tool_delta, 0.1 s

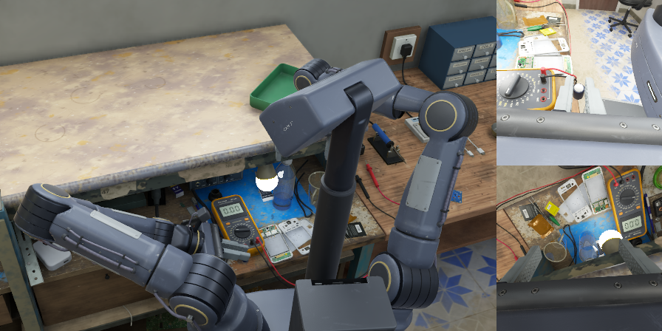R 174 965 1127, 0 100 0, -100 0 -8, 110. L 37 1159 975, 91 40 14, 17 -4 -99, 15. Camera 1230, 3 67 75, 100 -4 0

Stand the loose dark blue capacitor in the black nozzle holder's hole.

R500500500500500500500 L520492480510515487494
